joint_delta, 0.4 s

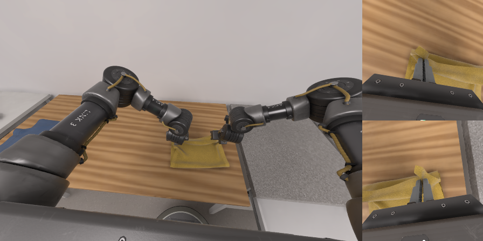R joints 92 23 -124 111 -50 -40 -15, 549 -165 239, 53 6 -85, 11 -99 -1, 6. L joints 91 0 -122 104 -70 -36 22, 524 62 238, 52 6 -85, 11 -99 0, 3. Torso joints 806. Base. Head 5 48. Camera 121 7 829, 67 6 -74, 9 -100 0

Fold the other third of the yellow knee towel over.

R498500500494503503495502 L499502500494505503490497 B502500500 E501500
